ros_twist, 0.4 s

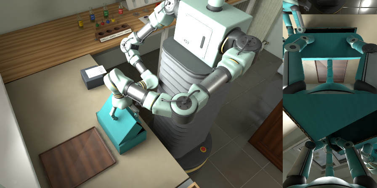R 481 -112 122, 100 1 -2, 2 50 87, 0, tips 0 -8 146, 8 4 147, -5 1 145. L 492 14 162, -16 1 -99, -49 87 8, 94, tips 0 57 147, 48 -26 147, -46 -27 147. Base. Camera 789 549 989, -39 -54 -75, -83 56 2

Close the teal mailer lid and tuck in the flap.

right_twist: {linear: {x: 0.000, y: 0.000, z: 0.000}, angular: {x: 0.00, y: 0.00, z: 0.00}}
right_gripper: {position: 0.009}
right_thumb: {thumb_x: 0.000, thumb_y: -0.003, thumb_z: 0.000}
right_index: {index_x: 0.005, index_y: 0.002, index_z: 0.002}
right_middle: {middle_x: -0.003, middle_y: 0.003, middle_z: 0.002}
left_twist: {linear: {x: -0.001, y: 0.000, z: -0.001}, angular: {x: 0.00, y: -0.05, z: 0.01}}
left_gripper: {position: 0.098}
left_thumb: {thumb_x: 0.000, thumb_y: 0.003, thumb_z: 0.000}
left_index: {index_x: 0.004, index_y: -0.001, index_z: 0.000}
left_middle: {middle_x: -0.004, middle_y: -0.001, middle_z: -0.002}
cmd_vel: {linear: {x: 0.000, y: 0.000}, angular: {z: 0.000}}
